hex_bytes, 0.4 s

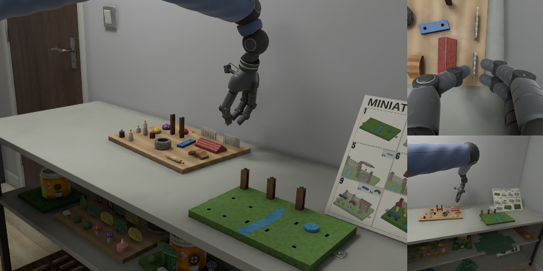R 105 362 1348, -18 94 28, 74 -6 67, 16, tips 0 -20 177, 15 18 178, -15 19 178. Base. Camera 475, 1 30 95, 100 -2 0

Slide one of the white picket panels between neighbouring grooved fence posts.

7CE80B9417F480082BE48800800800800800800800800800800800800
